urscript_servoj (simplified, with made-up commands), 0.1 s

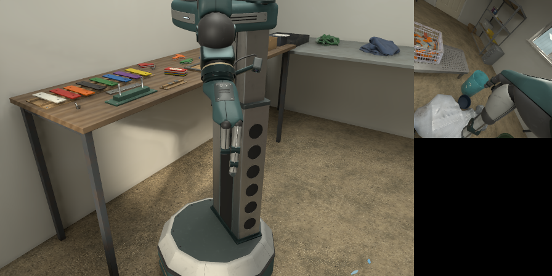R joints -69 56 94 -8 1, 264 589 1022, -1 0 -100, 36 93 0, 70, tips 15 -11 123, 15 103 124, 6 44 74. Torso joints 881. Base. Camera 522 1060 1325, -37 -81 -45, -91 42 -1
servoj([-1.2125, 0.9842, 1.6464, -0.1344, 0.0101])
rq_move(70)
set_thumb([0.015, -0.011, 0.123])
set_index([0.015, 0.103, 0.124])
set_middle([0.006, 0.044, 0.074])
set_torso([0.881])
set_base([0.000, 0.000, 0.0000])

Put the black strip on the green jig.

servoj([-1.1616, 0.9786, 1.6727, -0.1676, -0.0166])
rq_move(121)
set_thumb([0.015, 0.001, 0.124])
set_index([0.015, 0.087, 0.125])
set_base([0.000, 0.000, -0.0006])
